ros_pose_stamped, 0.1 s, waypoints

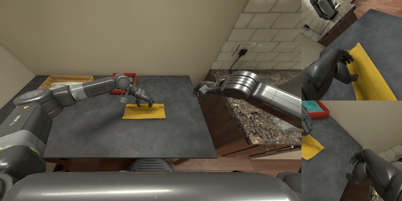R 401 -253 173, 0 0 -100, 99 14 0, 34, tips 15 22 124, 21 71 125, 4 71 125, -12 71 121, -27 74 109. L 427 38 63, -1 0 -100, -2 100 0, 45, tips 15 -17 124, 21 -77 125, 4 -77 125, -13 -78 122, -28 -80 110. Base. Head 0 53. Camera 68 -1 593, 60 0 -80, 0 -100 0
right_pose: {position: {x: 0.4006, y: -0.2526, z: 0.1726}, orientation: {x: -0.656, y: -0.755, z: -0.001, w: 0.001}}
right_gripper: {position: 0.0339}
right_thumb: {thumb_x: 0.0149, thumb_y: 0.0221, thumb_z: 0.1239}
right_index: {index_x: 0.0210, index_y: 0.0707, index_z: 0.1252}
right_middle: {middle_x: 0.0040, middle_y: 0.0714, middle_z: 0.1250}
right_ring: {ring_x: -0.0125, ring_y: 0.0713, ring_z: 0.1212}
right_little: {little_x: -0.0274, little_y: 0.0737, little_z: 0.1095}
left_pose: {position: {x: 0.4271, y: 0.0377, z: 0.0630}, orientation: {x: 0.012, y: -1.000, z: 0.000, w: 0.003}}
left_gripper: {position: 0.0453}
left_thumb: {thumb_x: 0.0150, thumb_y: -0.0169, thumb_z: 0.1242}
left_index: {index_x: 0.0212, index_y: -0.0771, index_z: 0.1249}
left_middle: {middle_x: 0.0039, middle_y: -0.0774, middle_z: 0.1249}
left_ring: {ring_x: -0.0127, ring_y: -0.0777, ring_z: 0.1217}
left_little: {little_x: -0.0276, little_y: -0.0797, little_z: 0.1097}
base: {forward: 0.0000, left: 0.0000, turn_left: 0.000}
head: {pan: 0.000, tilt: 0.918}

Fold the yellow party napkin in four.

right_pose: {position: {x: 0.3945, y: -0.2843, z: 0.1725}, orientation: {x: -0.651, y: -0.759, z: -0.001, w: 0.000}}
right_gripper: {position: 0.0338}
right_thumb: {thumb_x: 0.0147, thumb_y: 0.0218, thumb_z: 0.1241}
right_index: {index_x: 0.0210, index_y: 0.0706, index_z: 0.1252}
right_middle: {middle_x: 0.0040, middle_y: 0.0718, middle_z: 0.1249}
right_ring: {ring_x: -0.0125, ring_y: 0.0714, ring_z: 0.1211}
right_little: {little_x: -0.0274, little_y: 0.0740, little_z: 0.1096}
left_pose: {position: {x: 0.4270, y: 0.0368, z: 0.0409}, orientation: {x: 0.008, y: -1.000, z: 0.000, w: 0.003}}
left_gripper: {position: 0.0452}
left_thumb: {thumb_x: 0.0152, thumb_y: -0.0169, thumb_z: 0.1241}
left_index: {index_x: 0.0212, index_y: -0.0772, index_z: 0.1249}
left_middle: {middle_x: 0.0040, middle_y: -0.0774, middle_z: 0.1249}
left_ring: {ring_x: -0.0126, ring_y: -0.0774, ring_z: 0.1217}
left_little: {little_x: -0.0275, little_y: -0.0799, little_z: 0.1096}
base: {forward: -0.0005, left: 0.0002, turn_left: 0.000}
